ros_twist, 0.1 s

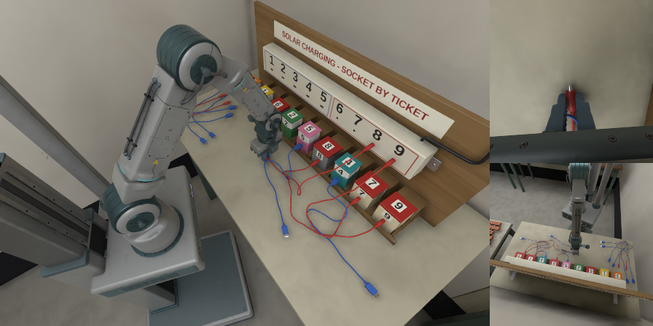R 465 206 14, -3 8 -100, 91 41 0, 11. Base. Camera 314 -368 784, 7 60 -80, 96 -25 -10

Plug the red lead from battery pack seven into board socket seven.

twist: {linear: {x: 0.076, y: 0.034, z: 0.015}, angular: {x: 0.00, y: -0.01, z: 0.26}}
gripper: {position: 0.000}
cmd_vel: {linear: {x: 0.000, y: 0.000}, angular: {z: 0.00}}
